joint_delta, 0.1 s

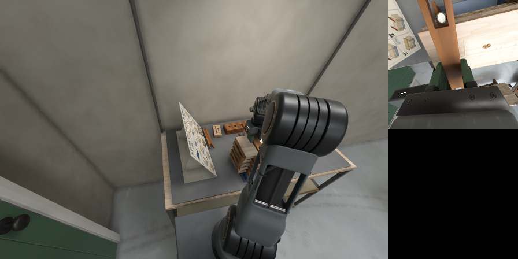R joints 31 16 110 -5 51 -27, 414 -228 287, 0 -9 -100, 0 -100 9, 31. Torso joints 588. Base. Head -12 46. Camera 19 150 817, 68 -14 -72, -20 -98 0

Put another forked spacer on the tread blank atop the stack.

R500510505497489498469 B500500500
